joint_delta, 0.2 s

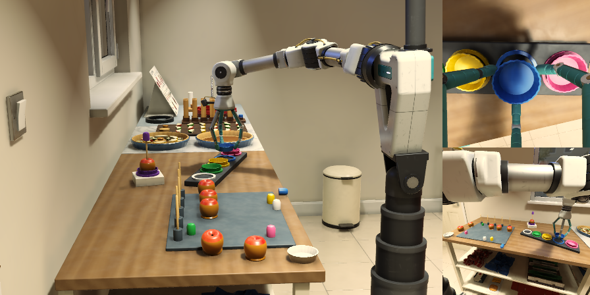R joints 109 78 -122 58 -78 78 -64, 485 -673 875, 0 1 -100, -73 -68 0, 66, tips 0 -39 199, 34 20 200, -34 20 200. Torso joints 335. Base. Camera 571 1597 1379, -3 -98 -22, -100 3 -1

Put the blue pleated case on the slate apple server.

R498500500500498496500485t500504499i493496499m507497499 B500500500
